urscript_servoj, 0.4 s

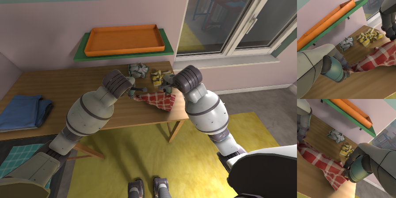R joints 22 26 -19 135 14 -101 32, 523 -159 226, 1 1 -100, 100 2 1, 0, tips 21 52 151, 29 70 153, 6 69 153. L joints 35 27 -41 132 13 -103 48, 524 51 225, 1 0 -100, -100 5 -1, 0, tips 21 -52 152, 30 -70 155, 6 -65 153. Torso joints 559. Base. Head -6 54. Camera 113 -8 749, 58 -6 -81, -10 -100 0
servoj([0.3754, 0.4496, -0.3366, 2.3565, 0.2517, -1.7641, 0.5506]) # right
rq_move(255) # right
set_thumb([0.021, 0.052, 0.151]) # right
set_index([0.029, 0.070, 0.153]) # right
set_middle([0.006, 0.069, 0.153]) # right
servoj([0.6072, 0.4729, -0.7209, 2.3037, 0.2250, -1.7964, 0.8392]) # left
rq_move(255) # left
set_thumb([0.021, -0.052, 0.152]) # left
set_index([0.030, -0.070, 0.155]) # left
set_middle([0.006, -0.065, 0.153]) # left
set_torso([0.559])
set_base([0.000, 0.000, 0.0000])
set_head([-0.0988, 0.9511])

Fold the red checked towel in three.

servoj([0.4144, 0.4022, -0.4153, 2.3661, 0.1621, -1.7797, 0.5754]) # right
set_thumb([0.025, 0.074, 0.141]) # right
set_index([0.029, 0.053, 0.146]) # right
set_middle([0.006, 0.062, 0.150]) # right
servoj([0.5728, 0.5412, -0.6564, 2.3491, 0.2300, -1.7649, 0.8455]) # left
set_thumb([0.025, -0.078, 0.140]) # left
set_index([0.029, -0.050, 0.146]) # left
set_middle([0.007, -0.060, 0.150]) # left
set_head([-0.0975, 0.9510])
